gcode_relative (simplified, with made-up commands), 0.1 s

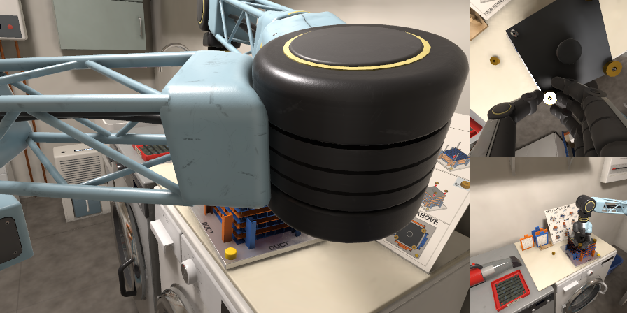R 551 -85 176, -3 -1 -100, -81 -59 3, 22, tips 0 -21 176, 30 13 177, 0 24 179, -30 14 178. Base. Camera 92 -519 402, 71 60 -36, 65 -76 3

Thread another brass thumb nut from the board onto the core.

G91 G1 X-0.2 Y-0.4 Z0.1 A0.3 B-0.3 C-6.9 S6.8
